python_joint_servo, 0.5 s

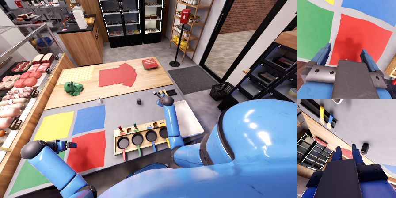R joints 12 4 112 4 -72 124, 589 -310 151, 70 -8 -71, -47 70 -54, 33. L joints 32 6 114 8 -107 -29, 451 412 118, 26 0 -97, 0 -100 0, 94. Torso joints 699. Base. Camera 102 -28 820, 60 -23 -77, -36 -93 0
right.servo_j([0.216, 0.066, 1.963, 0.078, -1.257, 2.170])
right.gripper.move(0.033)
left.servo_j([0.559, 0.108, 1.989, 0.142, -1.868, -0.498])
left.gripper.move(0.094)
torso.move(0.699)
base.move(0.000, 0.000, 0.000)

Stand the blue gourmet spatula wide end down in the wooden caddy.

right.servo_j([0.309, 0.166, 1.755, 0.150, -1.181, 2.417])
